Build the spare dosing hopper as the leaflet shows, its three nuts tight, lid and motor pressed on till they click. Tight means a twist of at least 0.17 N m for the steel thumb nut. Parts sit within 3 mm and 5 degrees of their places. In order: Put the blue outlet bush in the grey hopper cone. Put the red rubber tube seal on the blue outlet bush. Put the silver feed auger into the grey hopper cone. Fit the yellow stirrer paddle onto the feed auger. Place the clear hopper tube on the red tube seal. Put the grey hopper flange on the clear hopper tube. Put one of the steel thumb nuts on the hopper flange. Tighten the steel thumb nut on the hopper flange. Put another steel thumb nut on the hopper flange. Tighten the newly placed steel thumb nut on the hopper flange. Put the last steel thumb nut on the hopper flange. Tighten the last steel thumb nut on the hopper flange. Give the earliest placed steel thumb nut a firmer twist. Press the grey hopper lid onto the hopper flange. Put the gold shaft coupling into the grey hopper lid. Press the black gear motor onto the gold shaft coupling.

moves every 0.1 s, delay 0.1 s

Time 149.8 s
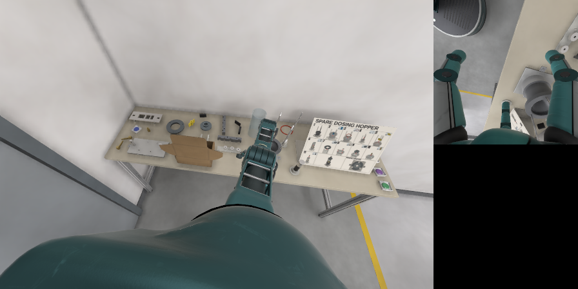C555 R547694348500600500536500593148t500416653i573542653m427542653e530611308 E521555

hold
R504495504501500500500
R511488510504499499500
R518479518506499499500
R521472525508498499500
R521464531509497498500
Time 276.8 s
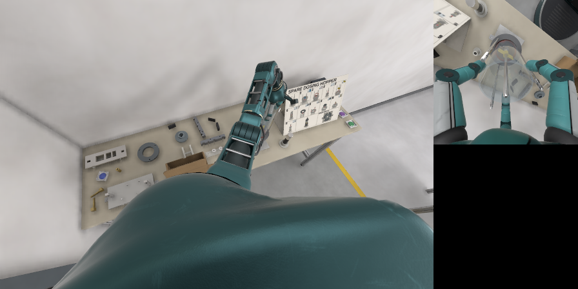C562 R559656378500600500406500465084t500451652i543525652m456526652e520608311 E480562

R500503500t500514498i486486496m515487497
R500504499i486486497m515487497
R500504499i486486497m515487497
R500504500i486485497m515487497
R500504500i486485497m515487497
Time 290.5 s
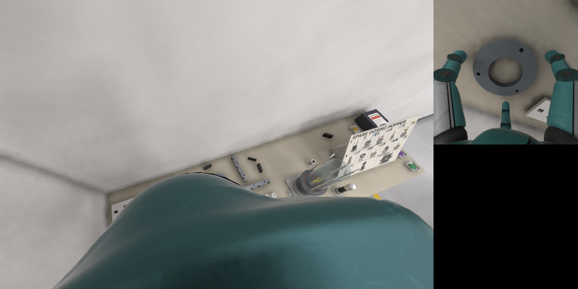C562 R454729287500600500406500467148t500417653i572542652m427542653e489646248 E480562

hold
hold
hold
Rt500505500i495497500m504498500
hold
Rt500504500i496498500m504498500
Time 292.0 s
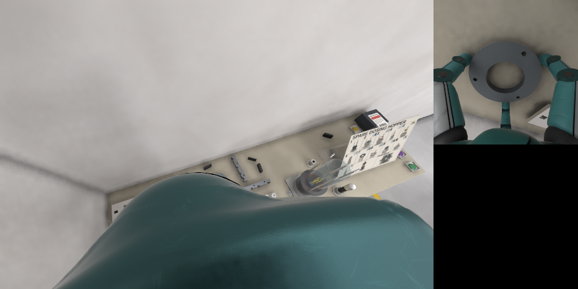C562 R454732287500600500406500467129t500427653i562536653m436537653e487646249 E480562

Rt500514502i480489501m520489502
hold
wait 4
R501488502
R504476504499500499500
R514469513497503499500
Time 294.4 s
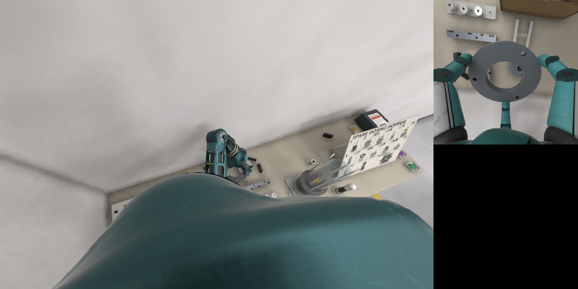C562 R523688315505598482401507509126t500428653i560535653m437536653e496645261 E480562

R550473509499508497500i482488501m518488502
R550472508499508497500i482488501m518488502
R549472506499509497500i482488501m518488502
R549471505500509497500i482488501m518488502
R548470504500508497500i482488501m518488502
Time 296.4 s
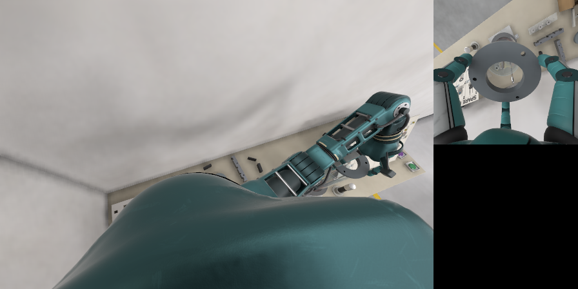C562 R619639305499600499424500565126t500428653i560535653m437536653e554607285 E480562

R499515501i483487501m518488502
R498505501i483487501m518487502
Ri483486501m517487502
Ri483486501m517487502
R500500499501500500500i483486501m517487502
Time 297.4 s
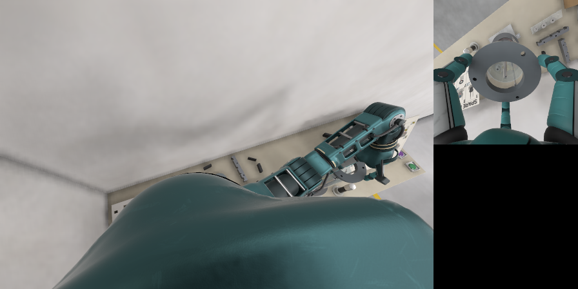C562 R620645304500600501424500565126t500428653i560535653m437536653e554610282 E480562

Ri483486501m517487502
Ri483486501m517487502
R499502500i483486501m517487502
R499504501500499499500i483486501m517487502
R499505501i483486501m517487502
R500505500i483486501m517487502
R500505499i483486501m517487502
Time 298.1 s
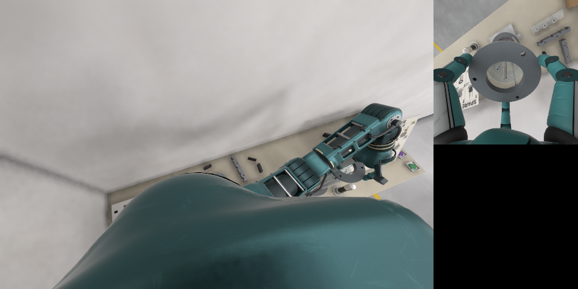C562 R620646304501600501424500565126t500428653i560535653m437536653e553611282 E480562

R500505499i483486501m517487502
R500505500i484486501m517487502
R500505500i484485501m517487502
R499505500i484485501m517487502
R499505500i484485501m517487502
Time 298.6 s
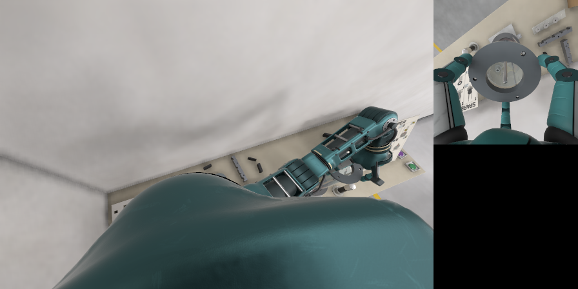C562 R620649304501600501424500565126t500428653i560535653m437536653e553612281 E480562

R499505500i484485501m517487502
R500505500i484485501m517487502
R500505500i484485501m517487502
R500505500i484485501m517487502
R500505500i484485501m517487502
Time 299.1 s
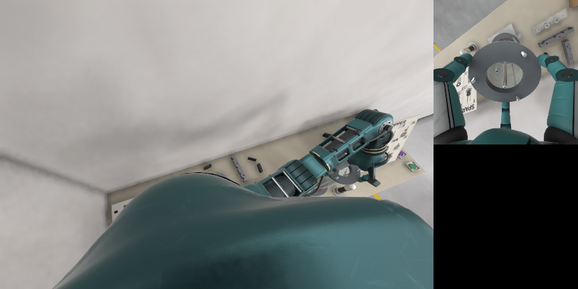C562 R620652304501600501424500565126t500428653i560535653m437536653e552613281 E480562

R499505500i484485501m517487502
R499505500i484485501m516487502
R500505500i484485501m516487502
Ri484485501m516487502
Ri484485501m516487502
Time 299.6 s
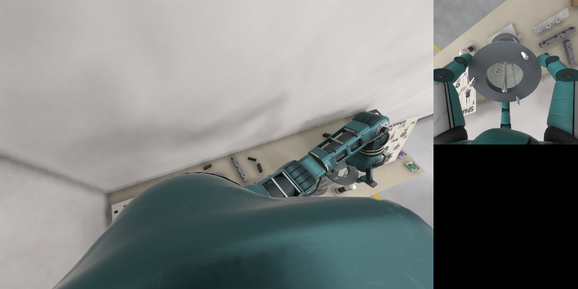C562 R620654304501600501424500565126t500428653i560535653m437536653e552613281 E480562

Rt500514501i484485501m516487502
Ri484485501m516487502
R501500500i484485502m516487502
Ri484485502m516487502
Ri484485502m516487502
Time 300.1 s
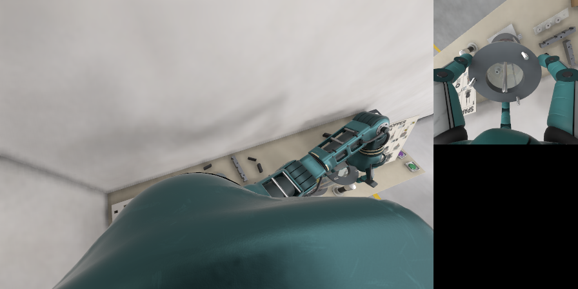C562 R620654304501600500424500565126t500428653i560535653m437536653e552613281 E480562

Ri483485501m516487502
Ri483485501m516487502
R500500500i484485501m516487502
Ri484485501m516487502
Ri484485501m516487502
Ri484485501m516487502
R500500500500500500500t500510502i488489502m512490502
Rt500503501i496496501m504497501
Rt500499500i501500500m499500500
Rt500499500i501501500m499501500
Rt500499500i501501500m499501500
Rt500498500i502501500m498501500
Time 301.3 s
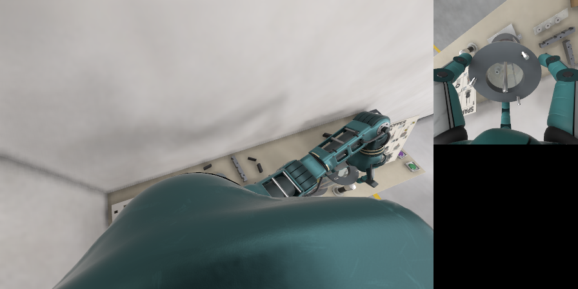C562 R620654304501600500424500565131t500426653i562536653m435538653e552613281 E480562

Rt500495500i506503500m496503500
Rt500490500i510506500m493504500
hold
hold
hold
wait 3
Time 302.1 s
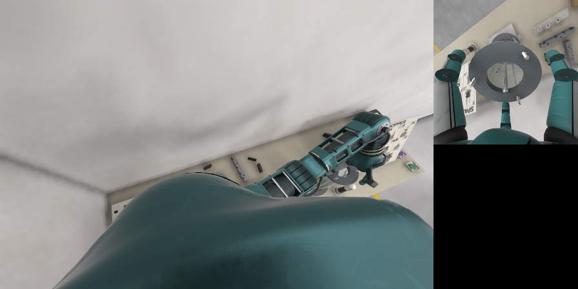C562 R620654304501600501424500565148t500415653i573542653m427542652e552613281 E480562

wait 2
R499490500t500506500i495497500m505497500
R499479500t500512500i490494500m510494500
R498469499i490494500m510494500
R494467496499498500500t500508499i491495499m510495499
R481475486498494499500t500506500i491495500m510494500
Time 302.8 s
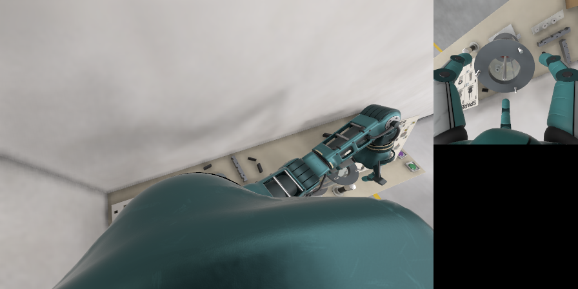C562 R619645304501600501424500564128t500427653i562536653m438536653e553611281 E480562

R467489475498490498500t500506500i490494500m510494500
R459504471498489498500t500506500i490494500m511494500
R458516472498489499500t500507500i490494500m510494500
R462529479498489501500t500508500i490494500m510494500
R468538486498489502500t500509500i490494500m510494500
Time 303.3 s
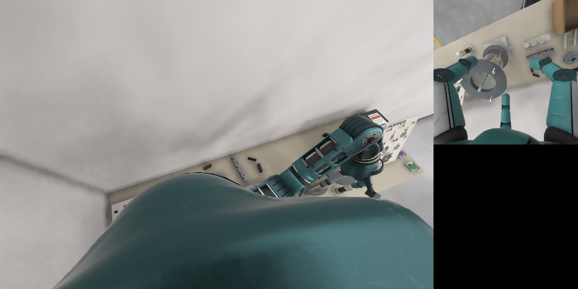C562 R602644292505600498413505550097t500437653i547527653m454527652e542626274 E480562

R474545492499489503500t500509500i490494500m510494500
R479548496500489502500t500509500i490494500m510494500
R482550498500489501500t500508500i489494500m510494500
R483550499500489501500t500511500i489494500m511494500
R483551500501490501500t500512500i490494500m509495500
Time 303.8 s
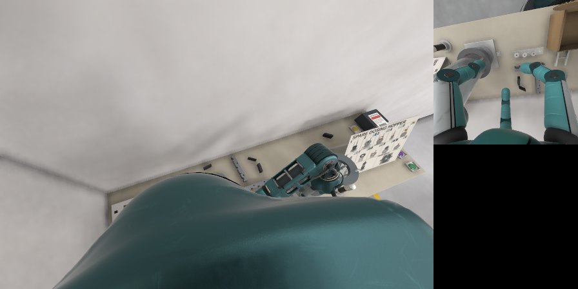C562 R589669288502600497405503531064t500451653i532518653m469518653e523639263 E480562

R483550502501490501500t500512500i495497500m505497500
R484550502501489501500t500513500i497498500m503498500
R485550502501488500500t500504499i495497499m505497499
R486551503501488500500t500513495i482490492m518490492
R487550505501488500500t500505500i500500499m499500500
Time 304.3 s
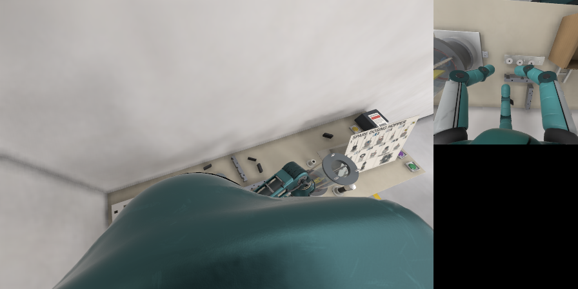C562 R581695289501600498401501511038t500468652i522513652m478512652e510644255 E480562

R489549506501488500500t500508498i493496497m506496497
R491546506501488500500t500498502i509505504m491505504
R495536506501490500500
R497525505501493500500
R499513503
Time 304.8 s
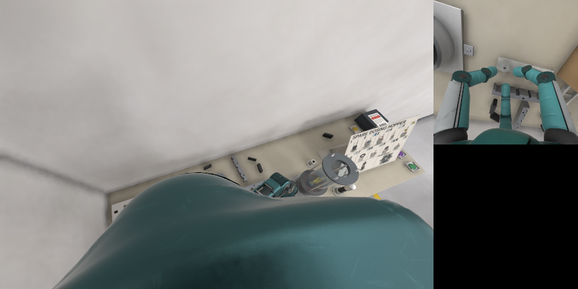C562 R576718292500600499400500491035t500473652i522513652m478513652e507645253 E480562

hold
hold
hold
R500510500
R501520500
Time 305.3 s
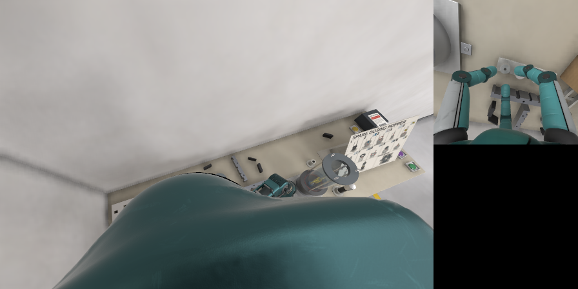C562 R576721293500600500401500490037t500473652i523513653m477513653e507645253 E480562

R501523500500499500500
R500519500
R500511500
R499504500
hold
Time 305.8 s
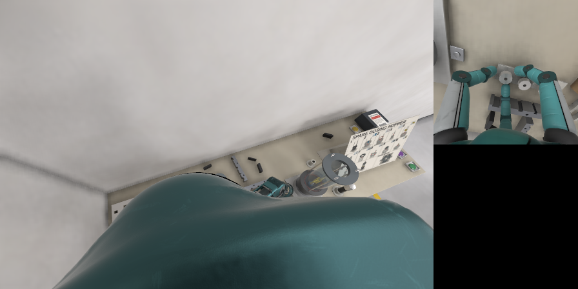C562 R576730293500600500401500489038t500473652i523513653m477513653e510644255 E480562

hold
Rt500502500i497498500m503498500
Rt500505500i495497500m505497500
hold
Rt500505500i495497500m505497500
Rt500505500i495497500m505497500
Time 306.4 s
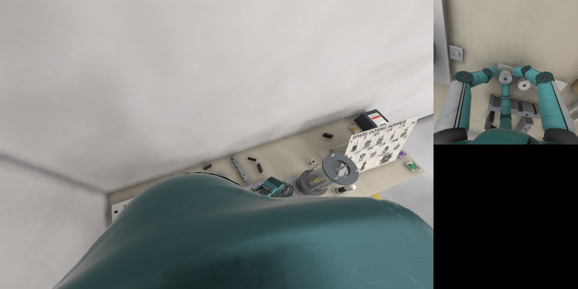C562 R576730293500600500401500489029t500477652i519511653m481511653e510644255 E480562

Rt500505500i495497500m505497500
Rt500502500i495497499m501499499
Rt500503498i495497497m505497497
Rt500507496i491495494m510494494
Rt500511495i486492492m515491492
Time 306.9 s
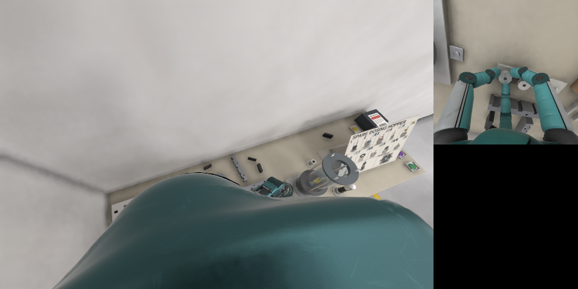C562 R576730293500600500401500489021t500480653i515509653m484509653e510644256 E480562

hold
hold
hold
hold
R501488500
R502476500500501500500
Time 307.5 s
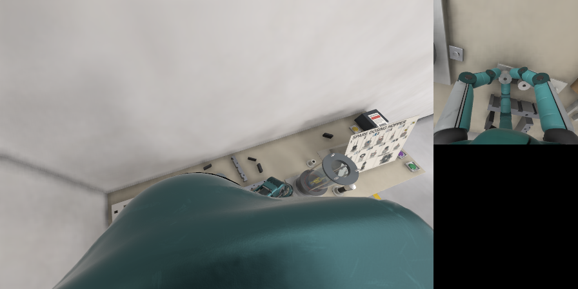C562 R576730293500600500401500489019t500481652i515509652m485509652e510644255 E480562

R505464498498503501500
R508457497496506502500
R512452495496507503500
R514450494496507503500
R514448493496507503500
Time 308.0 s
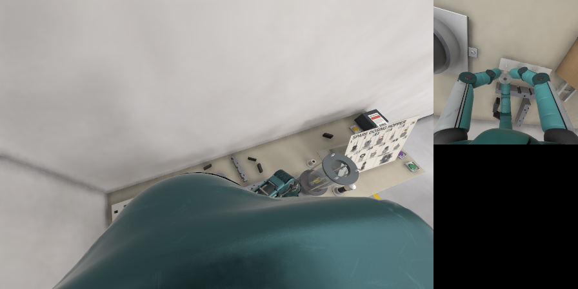C562 R580711291498600496400498496019t500481652i515509652m485509652e510644255 E480562

R513448492496508502500
R513447491496507501500
R513447491497506501500
R513448492498506501500
R515448492499505501500
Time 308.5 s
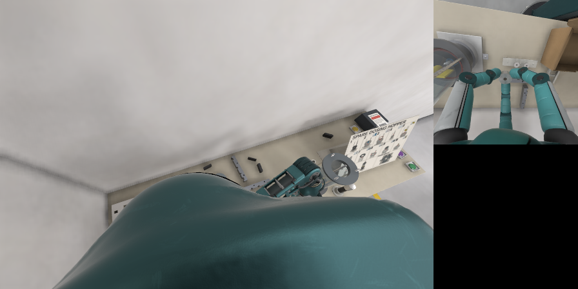C562 R586683287495599491400495508019t500481652i515509652m485509652e518642259 E480562

R518449494499504501500
R520450495499504501500
R523451498500503501500
R526453500
R530456504501502501500
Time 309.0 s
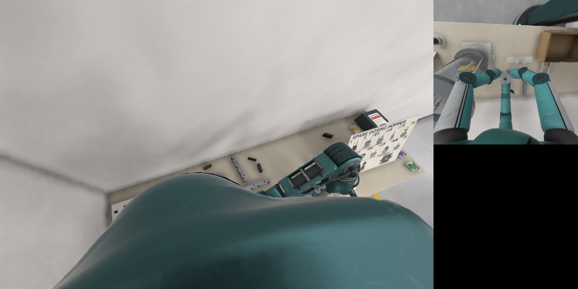C562 R596657284493599491401494516019t500481652i515509652m485509652e534634265 E480562

R535460509
R539467514501501499500
R542474519502501498500
R544483523503501497500
R545491525504500495500
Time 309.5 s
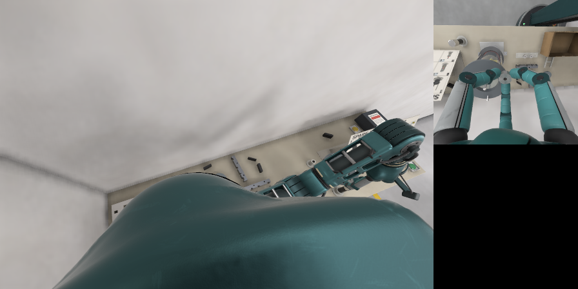C562 R614638290492599493402494519019t500481652i515509652m485509652e553617273 E480562

R542501524505500494500
R535510521505500494500
R521518513
R508521506
R500515501
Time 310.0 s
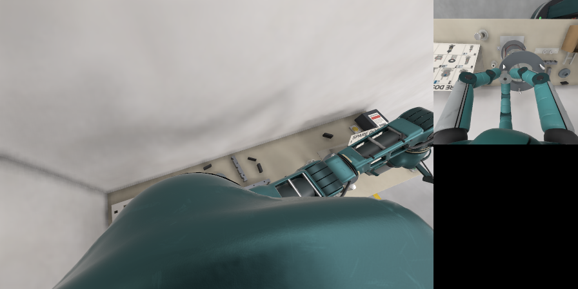C562 R634639301499600499402499518019t500481652i515509652m485509652e561603277 E480562

hold
R499501500
Rt500511495i487492493m513491493
R500500500
hold
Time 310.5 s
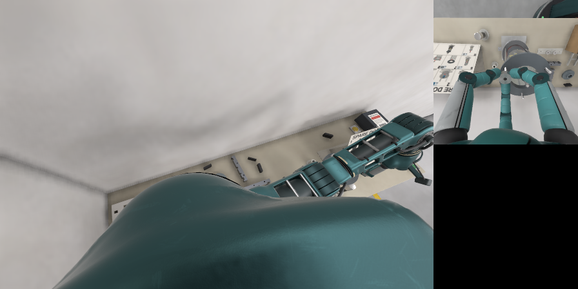C562 R634643301500600500402500518019t500481652i515509652m485509652e560605277 E480562

R500501500
R499503501
R498504501i487492493m513491493
R499505501i487492493m513491493
R500505500i487492493m513491493
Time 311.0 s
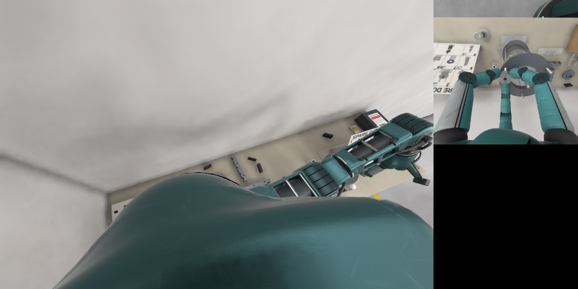C562 R634644301500600500402500518019t500481652i515509652m485509652e560606277 E480562

R500506500i488492493m513491493
R500506500m513491493
R499505500m513491493
R499506499m513491493
R500507500i488492494m513491493
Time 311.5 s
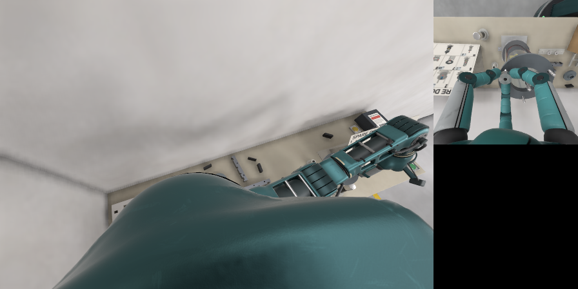C562 R634647302500600500402500518019t500481652i515509652m485509652e560607276 E480562

R501506500i488492494m513491493
R500505500m513491493
R500504500i487492493m513491493
R500500500i487492493m513491493
Ri487492493m513491493
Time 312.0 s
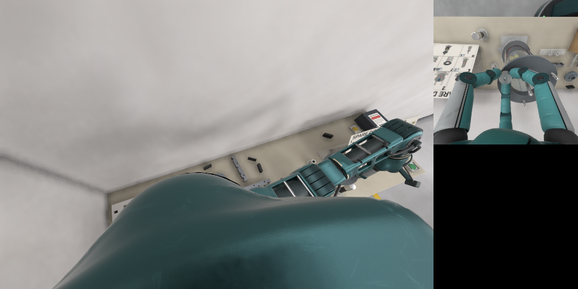C562 R634650301500600500402500518019t500482652i515509652m485509652e559608276 E480562

Rm513491493
Rm513491493
Rm513491493
Rm513491493
Rt500510496i488493494m512491494
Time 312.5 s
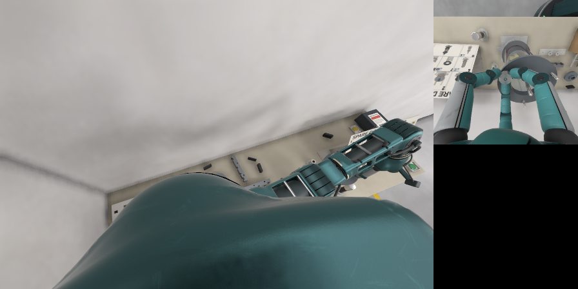C562 R634649302500600500402500518021t500481652i516509652m484509653e559607276 E480562

Rt500505498i494496497m506496497
Rt500499500i499500500m501500500
Ri501500500m499500500
Rt500499500i501501500m499501500
Rt500498500i502501500m498501500
Rt500497500i503502500m497502500
Rt500495500i505503500m495503500
Rt500497500
Rm498501500
hold
